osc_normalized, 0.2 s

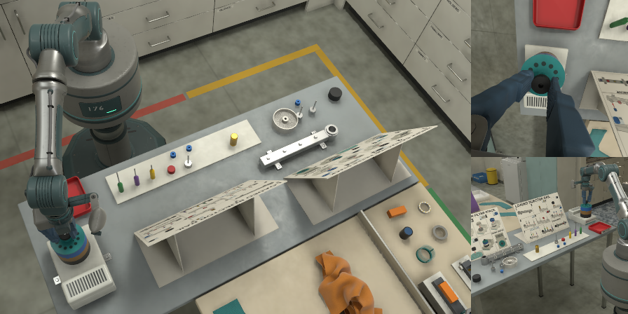R 722 -135 183, 1 0 -100, -2 100 0, 29. Base. Camera 1268 51 1444, -46 22 -86, 28 96 9

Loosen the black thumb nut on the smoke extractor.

[-0.038, -0.015, 0.003, 0.001, -0.002, 0.716, 1.00, 0.000, 0.000, 0.000]
